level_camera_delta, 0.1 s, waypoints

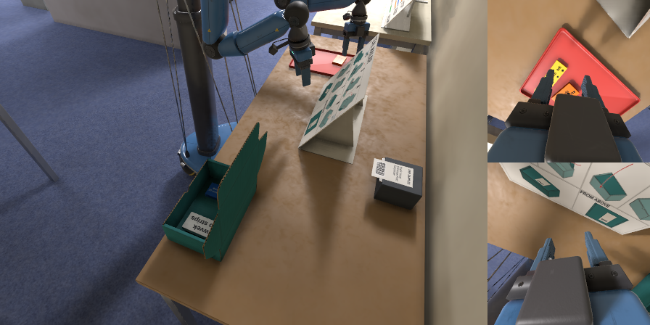R 212 578 911, 24 97 4, 21 -2 -98, 61. L 484 650 1221, 2 98 -21, -100 0 -10, 56. Base. Camera 1547, 0 75 66, 100 0 0

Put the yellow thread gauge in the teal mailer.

R500500499500500501500 L531504526501536500500 B500500500
